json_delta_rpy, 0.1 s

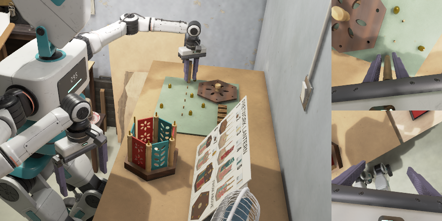R 319 -299 148, 0 0 -100, -50 -87 0, 128. L 450 602 43, 0 0 -100, -80 -60 0, 33. Base. Camera 735 -1008 948, -20 80 -56, 96 27 4

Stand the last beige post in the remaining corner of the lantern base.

{"left": {"position": {"x": 0.0, "y": -0.2, "z": -0.7}}}
